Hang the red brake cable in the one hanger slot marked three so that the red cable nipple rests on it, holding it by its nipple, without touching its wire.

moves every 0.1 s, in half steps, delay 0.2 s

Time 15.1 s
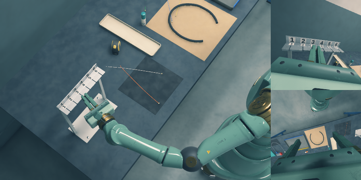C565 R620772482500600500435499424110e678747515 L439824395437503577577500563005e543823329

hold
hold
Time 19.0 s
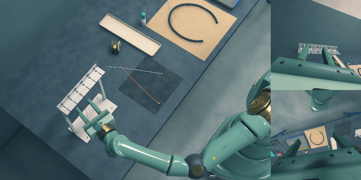C565 R620772482500600500435499424110e678747515 L441812381437503578578500563043e546821322

hold
hold
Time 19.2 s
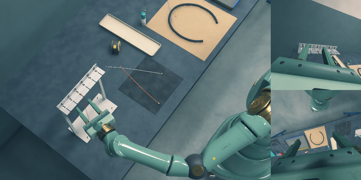C565 R620772482500600500435499424110e678747515 L441813380437503578578500563043e546821321

hold
hold
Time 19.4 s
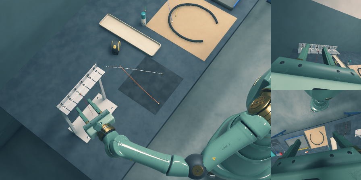C565 R620772482500600500435499424110e678747515 L441813381437503578578500563043e546821321

hold
hold
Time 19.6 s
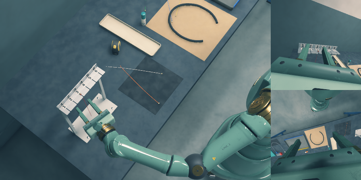C565 R620772482500600500435499424110e678747515 L441813381437503578578500563043e546821321

hold
hold
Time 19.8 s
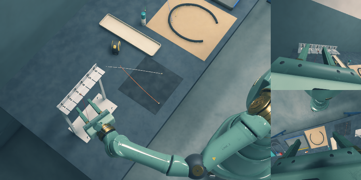C565 R620772482500600500435499424110e678747515 L441813381437503578578500563043e546821321

hold
hold
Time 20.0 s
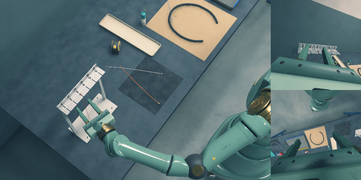C565 R620772482500600500435499424110e678747515 L441813381437503578578500563043e546821321

hold
hold
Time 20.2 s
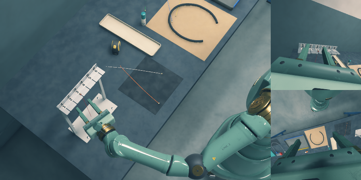C565 R620772482500600500435499424110e678747515 L441813381437503578578500563043e546821321

hold
hold
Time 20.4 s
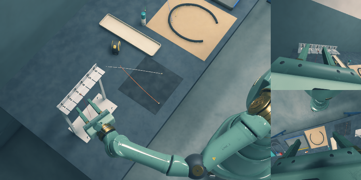C565 R620772482500600500435499424110e678747515 L441813381437503578578500563043e546821321

hold
hold
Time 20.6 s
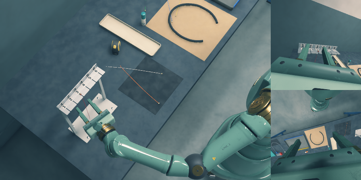C565 R620772482500600500435499424110e678747515 L441813381437503578578500563043e546821321

hold
hold
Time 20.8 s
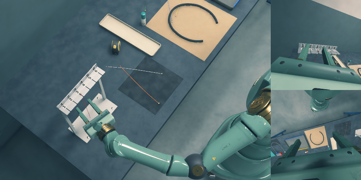C565 R620772482500600500435499424110e678747515 L441813381437503578578500563043e546821321

hold
hold
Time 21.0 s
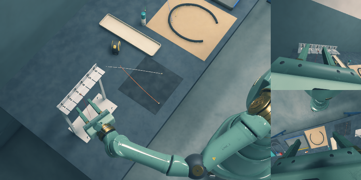C565 R620772482500600500435499424110e678747515 L441813381437503578578500563043e546821321

hold
hold
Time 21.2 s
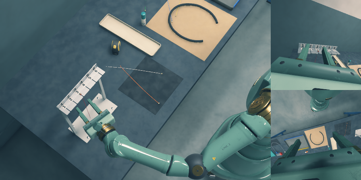C565 R620772482500600500435499424110e678747515 L441813381437503578578500563043e546821321

hold
hold
